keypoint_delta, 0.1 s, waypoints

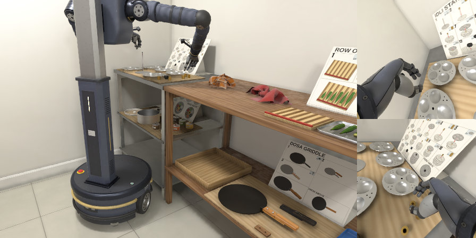R 57 248 1822, -40 91 11, 26 0 97, 32, tips 15 24 124, 23 70 125, 6 70 125, -10 40 66, -22 39 60. L -326 123 2132, 11 95 28, -34 30 -89, 21, tips 15 -29 124, 24 -65 126, 6 -65 125, -10 -40 66, -21 -39 60. Base. Camera 1168, 1 33 95, 100 -2 0

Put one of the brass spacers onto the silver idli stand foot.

R499526500499499495501499504t500500500i500500500m500500500r499500500l501500500 L500500500502499504498501496t500500500i500501500m500501500r500501500l500500499 B500500500
